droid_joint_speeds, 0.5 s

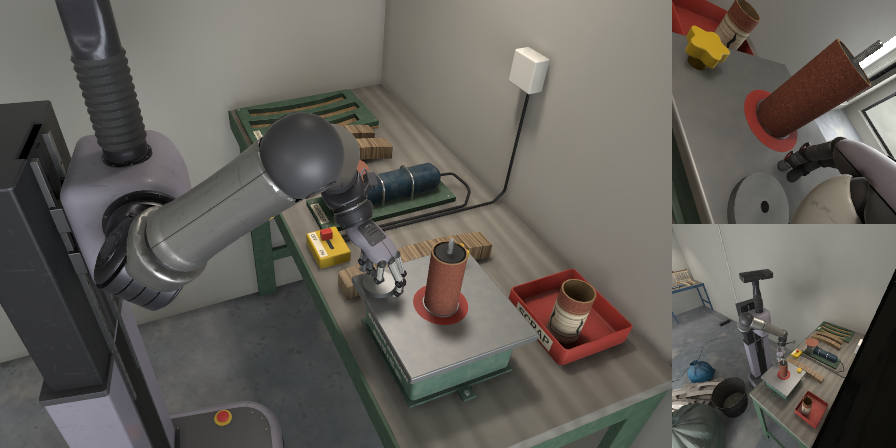R joints 135 17 46 123 94 78 -34, 418 -77 132, 0 0 -100, 55 -84 0, 65, tips 13 2 105, 20 80 106, 5 80 105, -8 34 55. Torso joints 754. Base. Camera 219 -713 803, 15 75 -64, 98 -19 0

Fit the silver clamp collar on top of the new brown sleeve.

[-0.02, -0.01, -0.01, 0.00, -0.02, -0.01, 0.02, 0.17, 0.000, -0.001, 0.001, 0.000, -0.002, 0.000, 0.000, 0.003, 0.000, 0.001, 0.000, 0.000, 0.000, 0.000, 0.000, 0.000]
